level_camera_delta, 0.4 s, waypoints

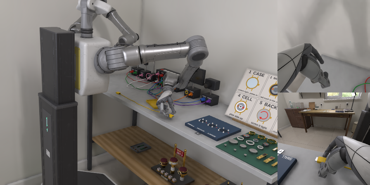R 210 634 1509, 36 82 -45, -78 0 -62, 6, tips 17 34 121, 19 66 123, 7 47 72, -11 45 63. L -144 462 2069, 12 82 57, 98 0 -20, 17, tips 16 -28 123, 17 -74 124, 7 -47 80, -11 -43 71. Base. Camera 655, 2 32 95, 100 -6 0

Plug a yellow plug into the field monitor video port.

R500490500500500500494t500503499i500496498m500501498r500501498 L500500500500501500499t501500500i500500500m500500500r500500499 B500500500
